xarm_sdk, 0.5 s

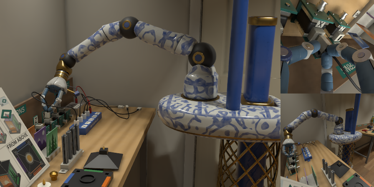R 685 111 98, 10 68 -73, -8 73 67, 9, tips 0 -21 147, 7 4 145, -8 4 145. Base. Camera 66 1374 510, 17 -95 -25, -98 -18 0
arm.set_servo_cartesian([685.4, 111.0, 97.8, 137.2, 7.3, 179.5])
arm.set_gripper_position(54)
arm.move_thumb(0.0, -21.0, 146.6)
arm.move_index(7.0, 4.2, 144.7)
arm.move_middle(-7.7, 3.5, 144.5)
base.move(0.0, 0.0, 0.0)

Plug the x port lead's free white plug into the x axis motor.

arm.set_servo_cartesian([685.6, 105.6, 74.2, 137.3, 7.1, 179.5])
arm.set_gripper_position(0)
arm.move_index(-6.3, -0.1, 137.4)
arm.move_middle(5.7, -0.2, 137.3)
base.move(0.2, -0.1, 0.0)
